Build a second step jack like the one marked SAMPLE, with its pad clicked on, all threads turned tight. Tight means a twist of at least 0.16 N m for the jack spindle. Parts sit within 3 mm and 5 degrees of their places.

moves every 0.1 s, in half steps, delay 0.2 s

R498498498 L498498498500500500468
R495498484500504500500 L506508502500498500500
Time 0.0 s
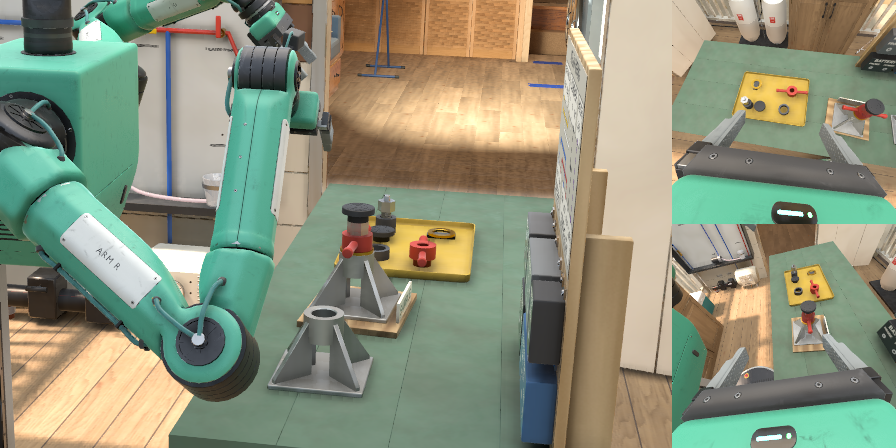C516 R487581656510557582599502487110e469624557 L492574779566575502486514402110e385564829

R487498464500510500500 L520524509500496498500
R480498437500518500500 L537542517500490496500
R475500417500526500500 L551556526500482494500
R473500403500530500500 L561566530500474492500
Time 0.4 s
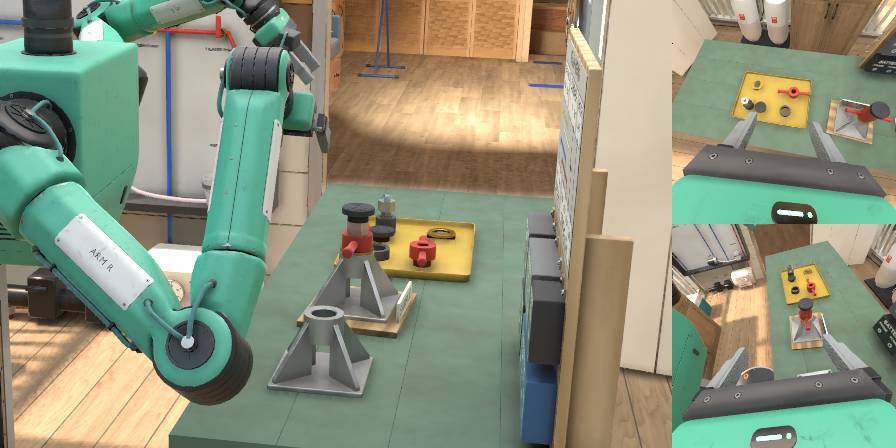C516 R486581652514557581598502482110e467624554 L496577781567574503489514402078e385564829

R471500399500530500500e410502421 L563572532500472490500
R471498397500530500500e400502425 L565574534500472490500
R469498397500530500500e392500430 L565574536500472490500
R469498395498532500500e386502436 L565574534498472490500
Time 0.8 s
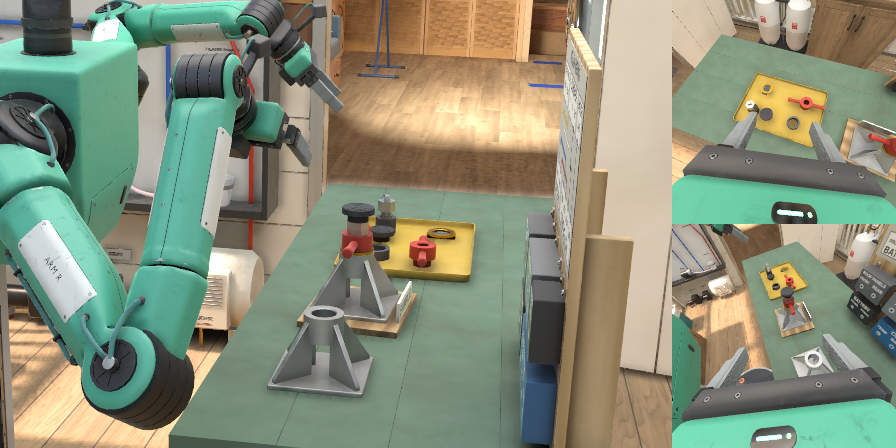C516 R481581631531557576592502461110e451624537 L509592787569571515507514401078e393564830

R471500395498532500500e389510454 L565574534498472490500
R473498397500530500500e401520473 L565574536500470490500
R475498401500528500500e420528489 L565574536500470490500
R479500417500522502500 L565574534500472490500
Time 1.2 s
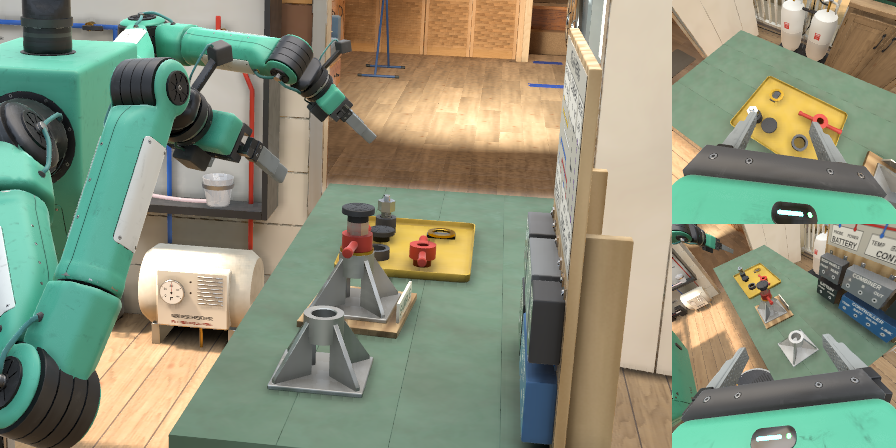C516 R475581609548557567581502441110e427625525 L523608795569566528528511405078e406569832

R482500441500516502500 L565574534500472490500
R487500466500510500500 L565574536500472490500
L565572536500472490500
L563572536500472490500
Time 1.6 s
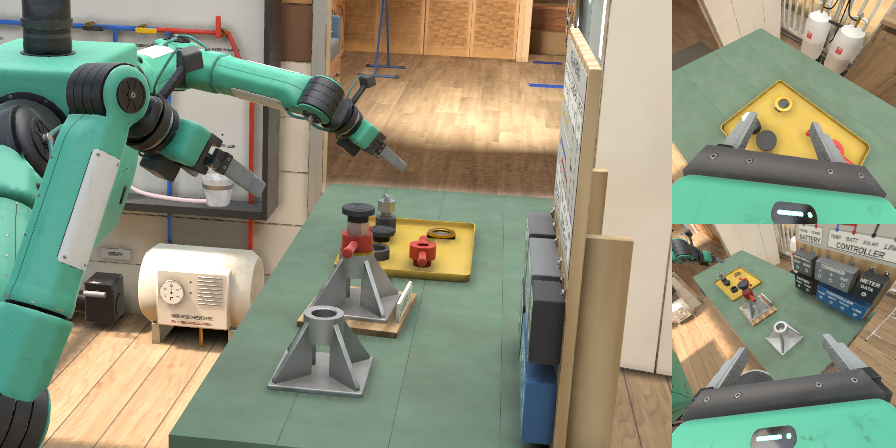C516 R471581594557557560571502430110e414631524 L537624802566562542547508412078e422580831

L563570538498472490500
L561568538498472490500
L559564536500472490500e565556466
L547552530500478492500e555542470
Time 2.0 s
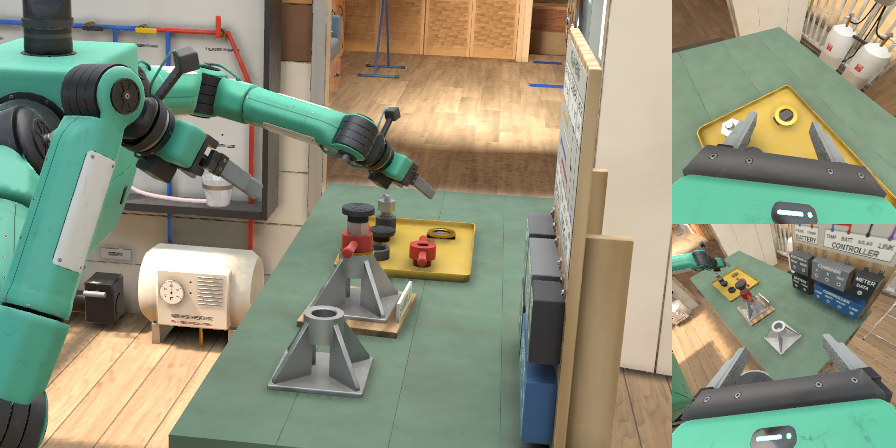C516 R470581593558557559570502429110e414632525 L552639810561559554564504423078e436593827

L535534521500484494500
L520516513
L506504504500496498500
hold
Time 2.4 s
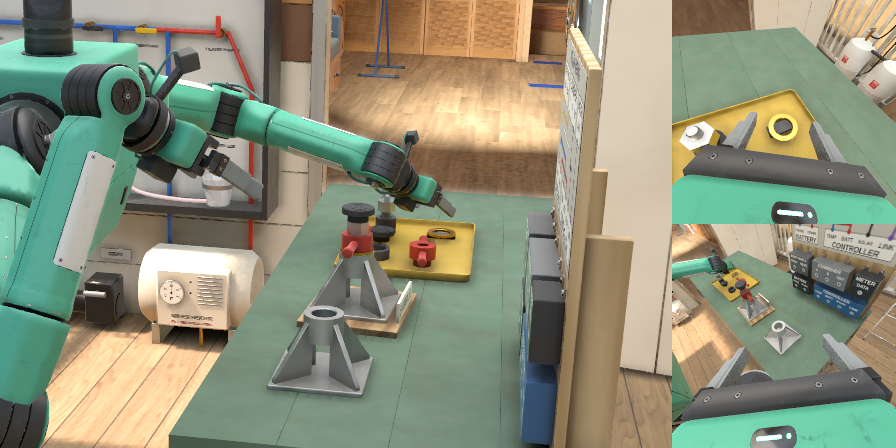C516 R470581593558557559570502429110e414632524 L561650816555556562575500434078e447602821

hold
L498498500
hold
hold
L496496500
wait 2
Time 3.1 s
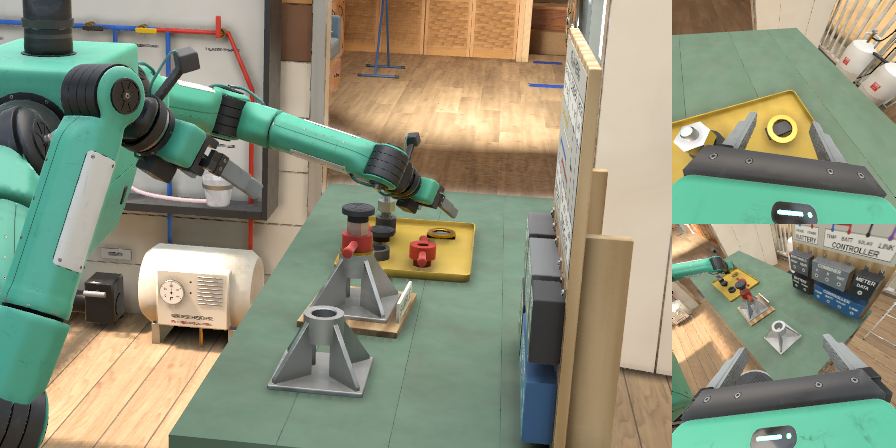C516 R470581593558557559570502429110e414631524 L562650816555556562575500434078e448603821

L500500500
L508514506
L516530513
L516538515
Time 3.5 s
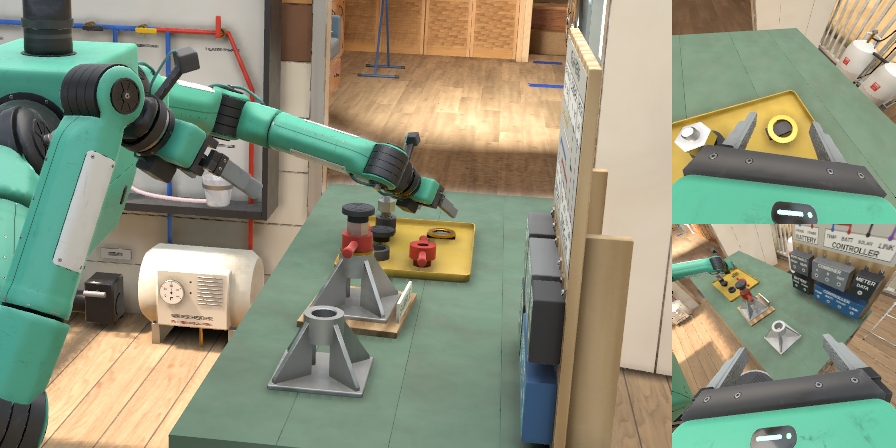C516 R470581593558557559570502429110e414632524 L562650816555556562575500434078e448603821

L514536514
L508530508
L502524502
L498514500
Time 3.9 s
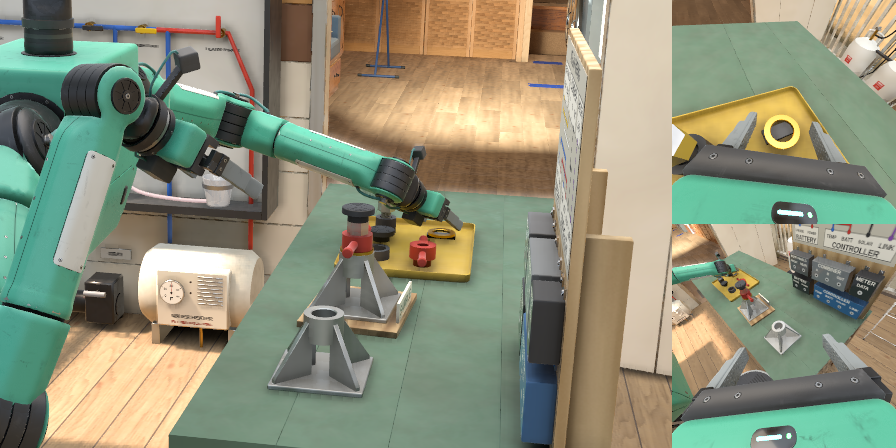C516 R470581593558557559570502429110e414632524 L565659819555556562575500434078e450607819

L498506500
hold
hold
L498496500500500500467
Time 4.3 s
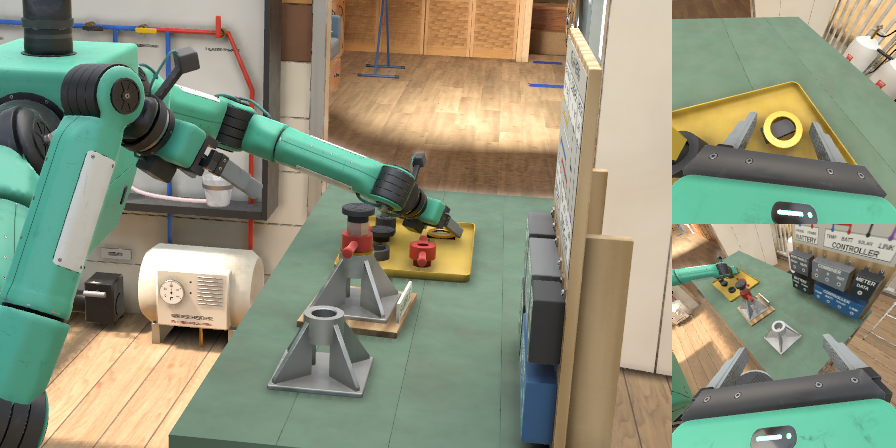C516 R470581593558557559570502429110e414631524 L566662820555556562575500434078e451608818

hold
hold
hold
hold
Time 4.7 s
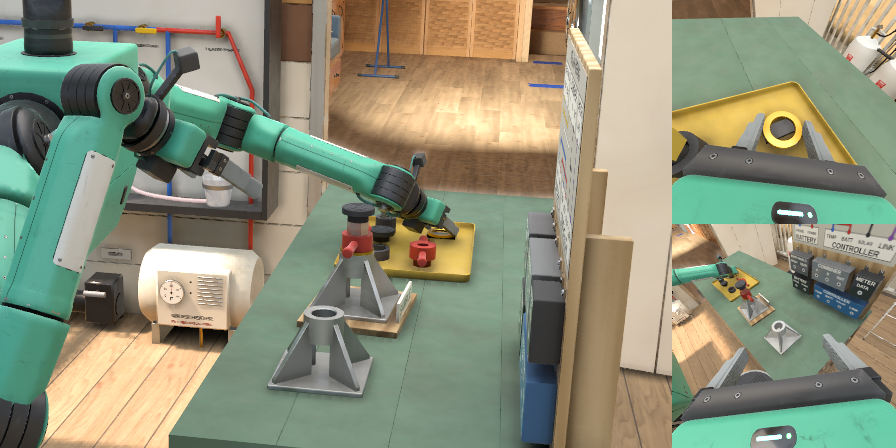C516 R470581593558557559570502429110e414631524 L566662820555556562575500434056e451608818

hold
L498474498e504486502
L498446494500502500500
L494418486500510500500
L491404478500518500500
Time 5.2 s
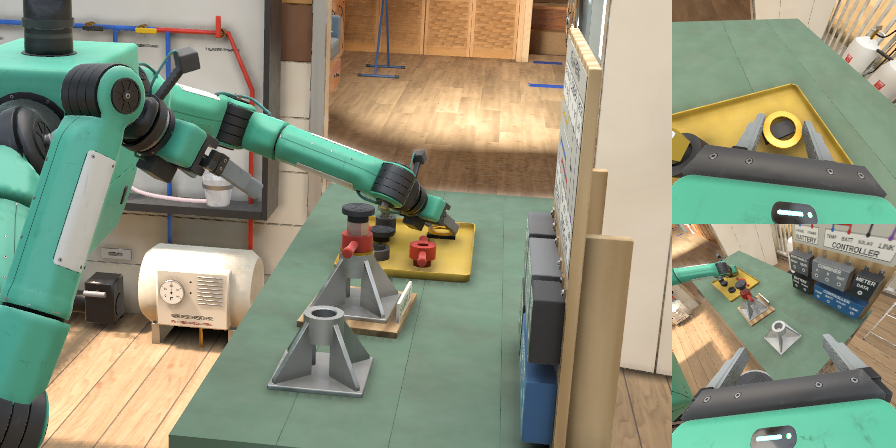C516 R471581594557557559570502429110e414632524 L566658820555556562575500434055e451607818

L489396464500526500500
L486398450500532500500
L482406437500532500500
L478414429500532500500
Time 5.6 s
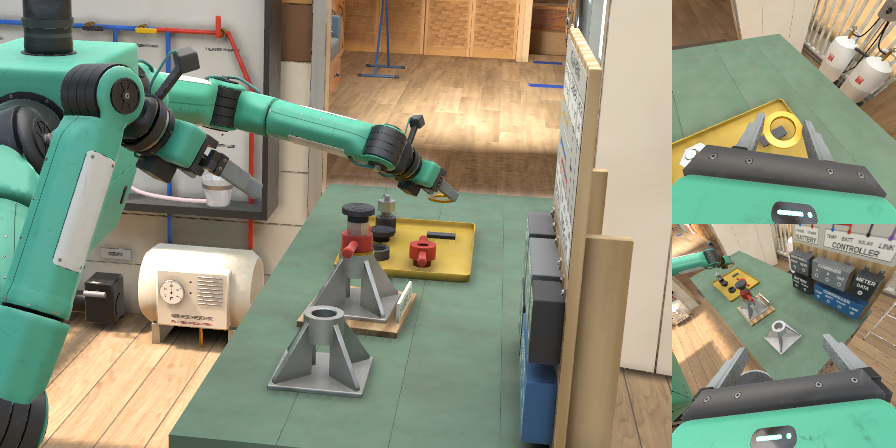C516 R470581593558557559570502429110e414632525 L564639813563556554564500424055e446599822

L473424419500534500500
L471430411498534500500
L467438405498532500500
L465444401500532500500
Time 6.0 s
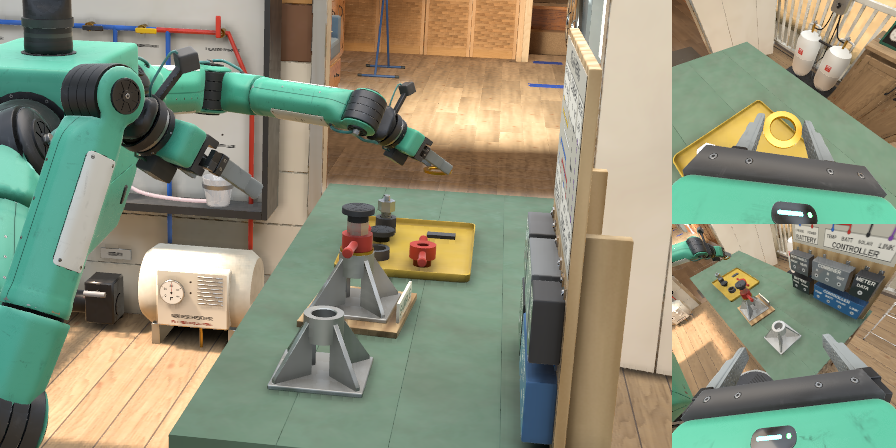C516 R470581593558557559570502429110e414632525 L559621798574556537544500410055e439592826

L463454399500534500500e494484504
L463462395498534500500e502488500
L461466393498534500500e506498498
L462472391500532500500e514504496
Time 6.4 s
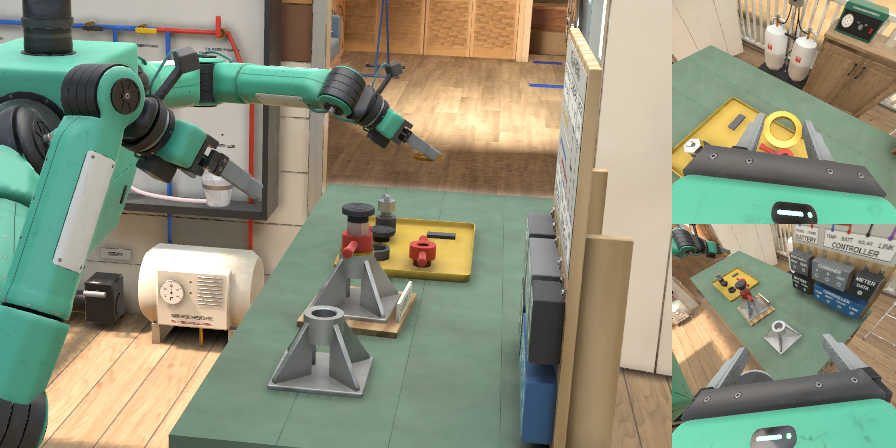C516 R470581593558557559570502429110e414632525 L551611777581556518521500402055e437588828

L460478391500532500500e520502495
L460480391500534500500
L458486389500534500500
L456488387498534500500
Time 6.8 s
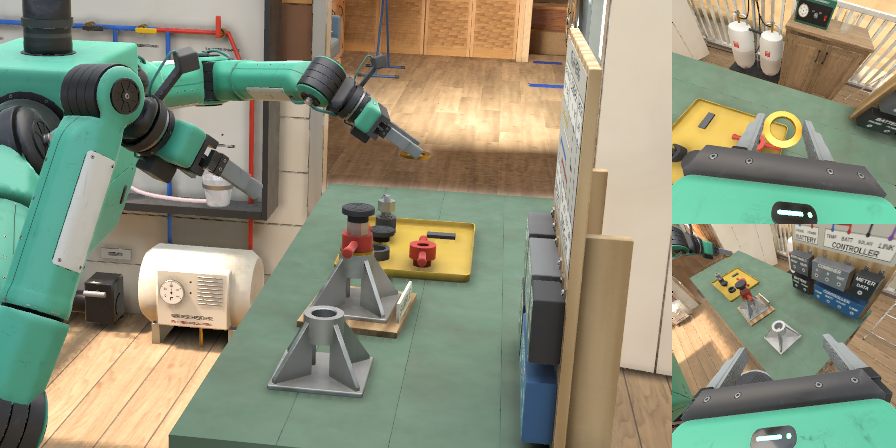C516 R470582593558557559570502429110e414632525 L543605754583556498498500400055e439588827

L456494389498534500500
L456498389500534500500
L456502389500532500500
L456504389500532500500
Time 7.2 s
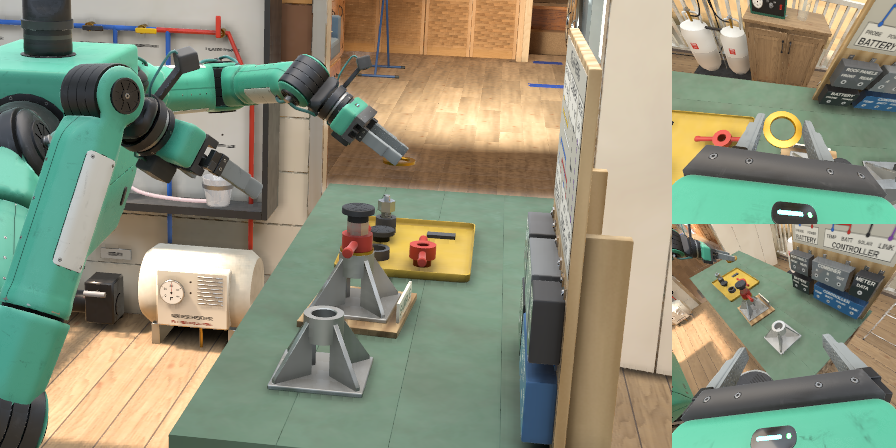C516 R470581593558557559570502429110e414631524 L534604730580556478473500404055e446590824

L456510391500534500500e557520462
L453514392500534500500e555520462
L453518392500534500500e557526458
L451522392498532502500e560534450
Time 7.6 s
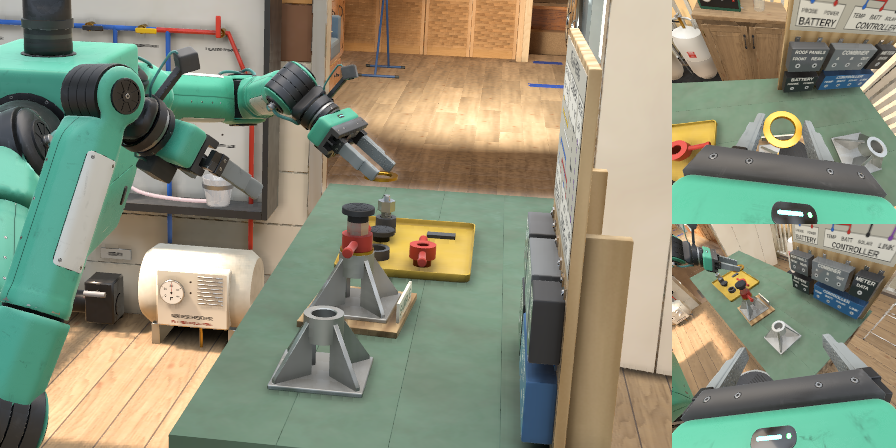C516 R470581593558557559570502429110e414631524 L525605707572556460451501413055e458596817

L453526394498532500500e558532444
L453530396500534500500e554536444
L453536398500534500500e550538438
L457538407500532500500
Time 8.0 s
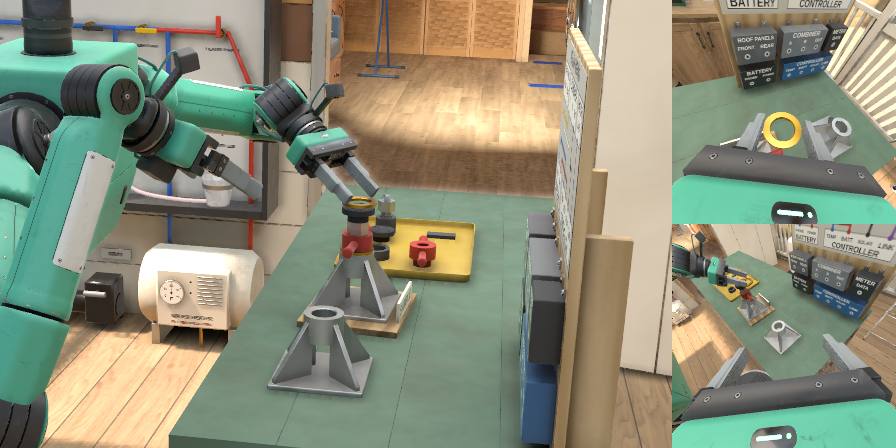C516 R470581593558557559570502429110e414632525 L515611684561556443432500427045e470602807

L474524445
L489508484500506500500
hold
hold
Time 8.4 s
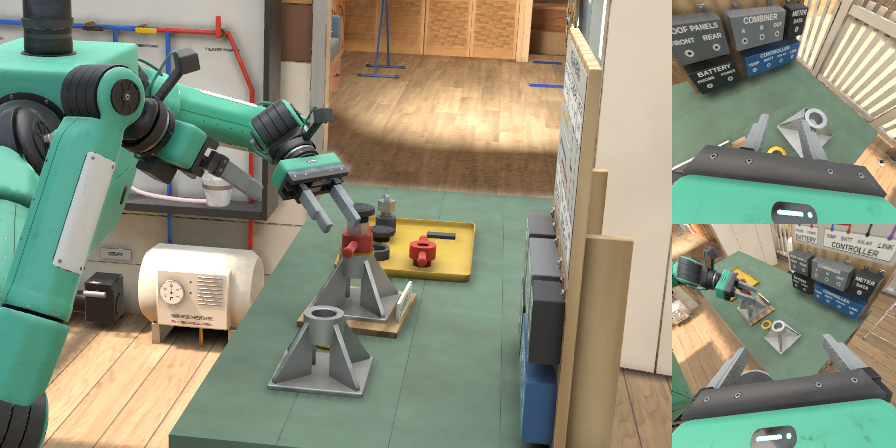C516 R471582593558557559570502429110e414631525 L508617669550556434420500440045e479609795

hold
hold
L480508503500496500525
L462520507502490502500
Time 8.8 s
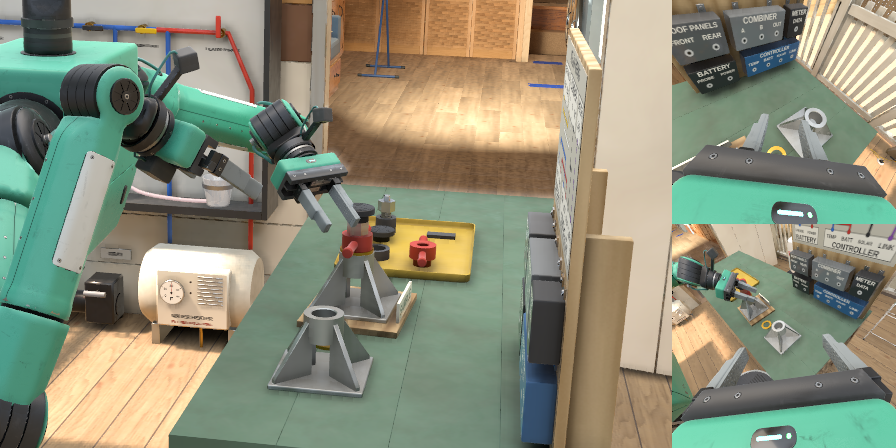C516 R470581593558557559570502429110e414632525 L508617669550556434420500440045e479609795

L456534509502478504500
L466546507504470504500
L476556501504466506500
L484558499504466506500e510556446
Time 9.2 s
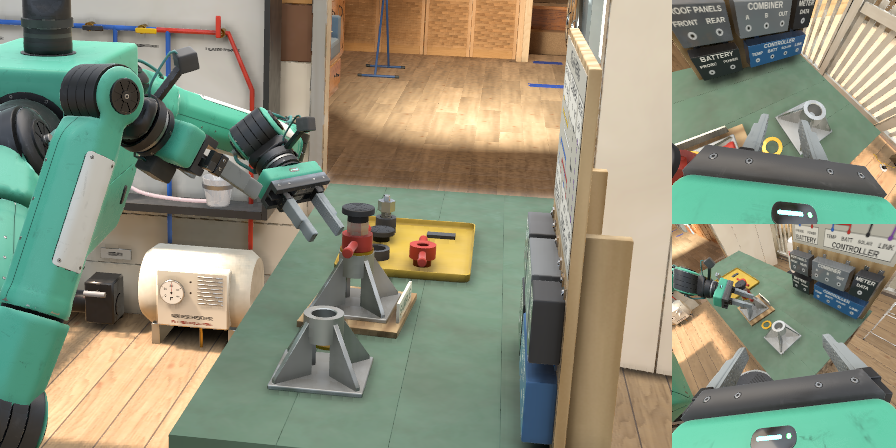C516 R470581593558557559570502429110e414632525 L501623670556558440427500432045e479614793

L488548502502470504500e505544456
L492534504502478502500e503532468
L494528502502482502500e517502477
L496530500502484502500e551432482
